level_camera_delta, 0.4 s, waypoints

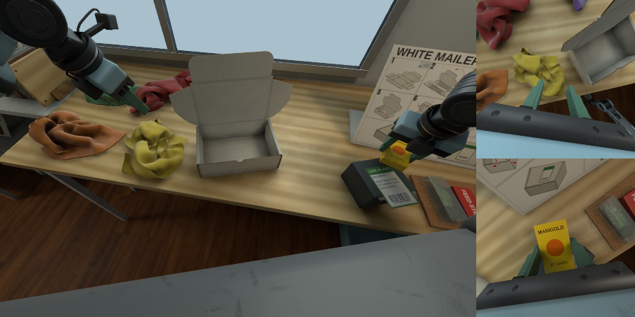R 416 387 298, 15 97 21, 81 0 -58, 54. L -239 279 356, 17 94 29, 82 3 -57, 44. Base. Camera 1285, 0 81 58, 100 0 0

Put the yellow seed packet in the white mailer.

R359499552500463501498 L500500500 B500500500
